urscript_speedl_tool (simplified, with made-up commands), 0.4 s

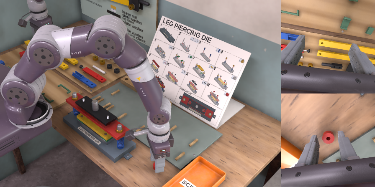R 49 916 816, -1 100 0, -25 0 97, 42. L -405 777 1355, 0 100 1, -71 0 70, 94. Base. Camera 934, 0 61 79, 100 0 0

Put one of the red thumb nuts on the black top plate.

right: speedl(in_tool([0.000, 0.000, 0.024, 0.00, 0.00, 0.00]), a=5)
right: rq_move(142)
left: speedl(in_tool([0.000, 0.000, 0.000, 0.00, 0.00, 0.00]), a=5)
left: rq_move(0)
set_base([0.000, 0.000, 0.000])
